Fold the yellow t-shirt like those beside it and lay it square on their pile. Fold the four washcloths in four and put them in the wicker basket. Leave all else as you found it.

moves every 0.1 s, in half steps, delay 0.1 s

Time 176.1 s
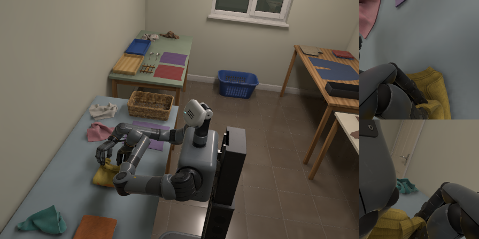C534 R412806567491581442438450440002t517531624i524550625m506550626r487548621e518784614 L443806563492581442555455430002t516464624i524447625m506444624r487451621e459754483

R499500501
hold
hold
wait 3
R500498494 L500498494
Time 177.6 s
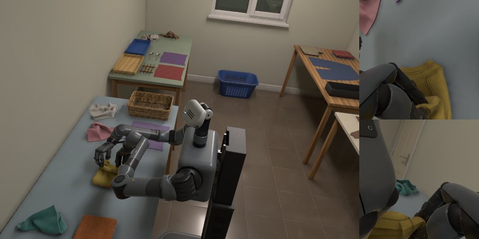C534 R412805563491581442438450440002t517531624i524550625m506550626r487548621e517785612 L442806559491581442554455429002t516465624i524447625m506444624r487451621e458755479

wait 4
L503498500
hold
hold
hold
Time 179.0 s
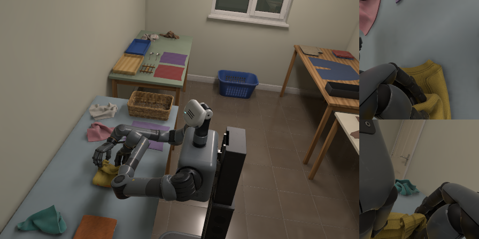C534 R411805563491581442438450440028t517524623i525568626m506569626r485573623e517785612 L442805559492581442554455429030t516476624i526430625m506430624r485429623e458755479

Rt500496500i501505499m500505499 Lt500503500i500497500m500497500
hold
Rt500501500 Li500501500
hold
R501500501
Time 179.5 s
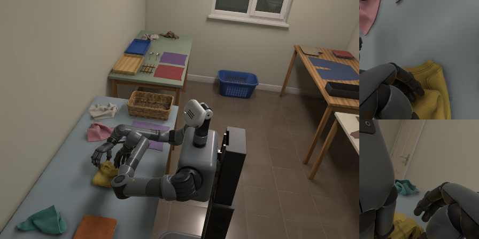C534 R411805563491581442438450440042t517517623i526576624m506576625r485576621e517785612 L442805559492581442554455429042t517483624i526424625m506424624r485424621e458755479

R500502503 L501502501
R500502506 L502502504
R502502507 L502502507
R503502511 L500502511
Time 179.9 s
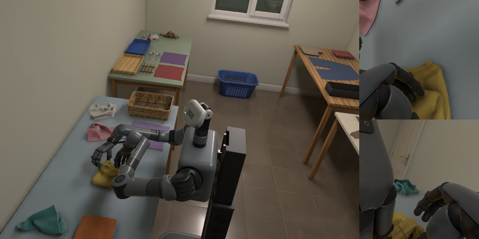C534 R412806564491581442438450440042t517518623i526576624m506576625r485576621e517785613 L443806560492581442554455429042t517483624i526424625m506424624r485424621e458755480

R502504516 L502504516
R503504520 L503504520
R505502524 L505504524
R505502527 L505504527
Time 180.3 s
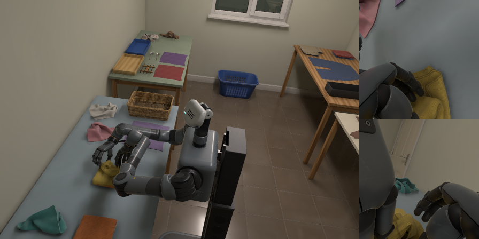C534 R412807568491581442438450440042t517518623i526576624m506576625r485576621e518784613 L443807564492581442555455429042t517483624i526424625m506424624r485424621e459755484

R504504531 L505504530
R505504532 L505504532
R505502532 L505504532
R504502531 L507502531
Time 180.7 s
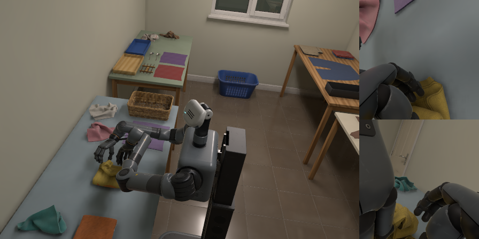C534 R413807575491581442438450440042t517518623i526576624m506576625r485576621e519783615 L444808570492581442554455429042t517483624i526424625m506424624r485424621e462754491

R504502528 L506500528e508484527
R504498525 L505498527e505476527
R505496524 L503498523e505478524
R503494520 L503496520e505480521
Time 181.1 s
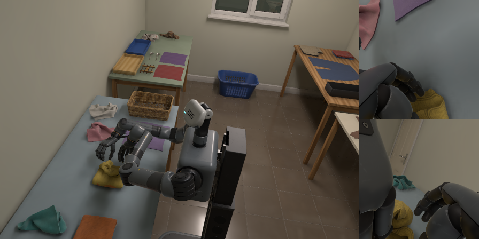C534 R414807580491581442438450440042t517518623i526576624m506576625r485576621e519782616 L445807576492581442555455430042t517483624i526424625m506424624r485424621e464750497

R503492517 L503492517e503480517
R502492510 L503492511e502484510
R502496504
hold
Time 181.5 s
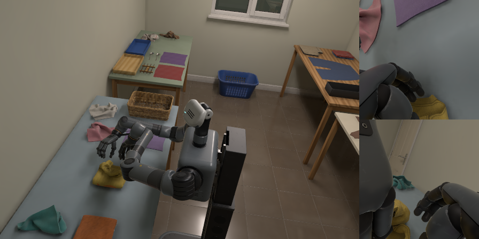C534 R414806583491581442438450440042t517518623i526576624m506576625r485576621e519781617 L446806579491581442555455429042t517483624i526424625m506424624r485424621e464747499

hold
hold
R498486496506498500500t500502500i500498500m500497499r500497500 L498484496506502497500t500497500i500502500m500503500r500503500e485486486
R497470494513494501500t500508500i499493500m500491499r501492500 L498470493513504495500t500491500i499508500m500508500r501508500e472470468
R495458487518494501500t500511500i499489500m500488500r501488500 L495460487517506494500t500488500i499511500m500512500r501512500
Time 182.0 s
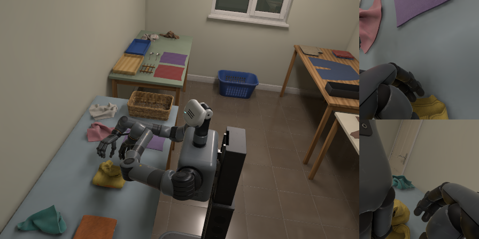C534 R414804583492583444438452438039t517519623i526575624m506574624r485574621e518780618 L445804579492583444553456427039t517481624i526426625m506426624r485426621e461744496

R495458482521494501500t500511500i499489500m500489500r501488500 L494458480520508491500t500488500i499512500m500512500r501512500
R495466476524490501500t500509500m500496500r500495500 L494464475522512491500t501496499i500502500m500501500r501506500
R494476472525488499500t500502500i500496500m500496500r500496500 L492476468524514489500t501487496i499507498m500503498r500504500
R493486461525486499500t500502500i500497500e472474506 L489486459524516489500t500497500i500503500m500503500e481528413
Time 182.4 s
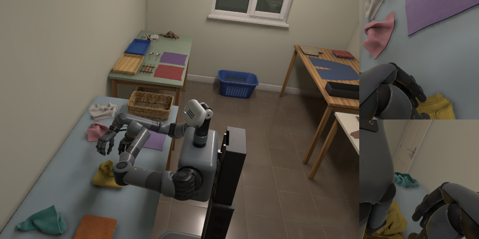C534 R413797579494591458443463427015t517531623i525563624m506563624r486562621e514775621 L444797575493591458545466418017t517469623i525436625m506435625r486438621e455744482

R494492451526484502500i500499500m500499500 L486492448524518492500t500494499i500505499m500503500e489534404
R493494438526482502500t501510498i500495499m500498499 L486496437524518492500t501487495i499508497m500505498e494530393
R492496427525482499500t500501500i500499500m500499500 L485496428525520491500t500502500i500499500m500500501
R489496421525482499500t500505498i500497499m500498499 L484496421524520492500t500497499i500502500m500502500
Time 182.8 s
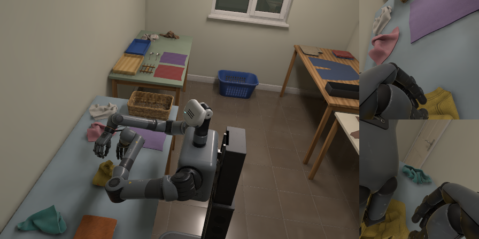C534 R412795568498597476453478415007t517536623i525559624m506560624r486560621e506771619 L442795564494597476531479407000t518458620i524444622m506441623r486439621e454751459

R489496418524482501500t500496501i500502501m500501501 L481498418521518492500t499509503i500496502m500499501
R492498418521484501500t500498501m500500501 L482500420520516491500t500501501i500499501m500501500
R494500422518488501500 L484500424518514492500t500506502i500497501m500499500
R494498431516490501500 L485500434514512494500
